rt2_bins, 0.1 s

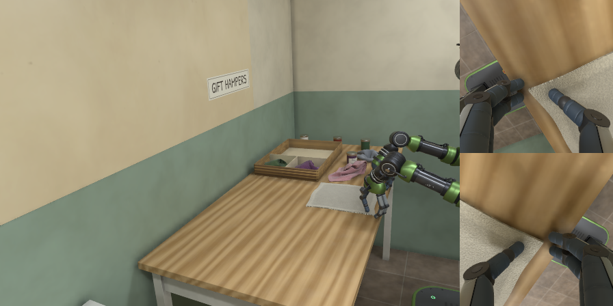R 405 -132 798, 3 1 -100, -85 -53 -3, 35, tips 0 -26 146, 12 26 146, -12 26 147. L 400 134 798, 3 -1 -100, 85 -52 3, 35, tips 0 27 145, 12 -26 147, -12 -25 147. Base. Camera 225 1556 1500, 47 -83 -29, -88 -47 -8

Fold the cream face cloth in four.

0 129 128 128 128 128 128 199 128 133 128 128 125 128 128 123 128 129 127 128 128 128 128 199 128 124 128 128 133 128 128 133 128 128 128 128
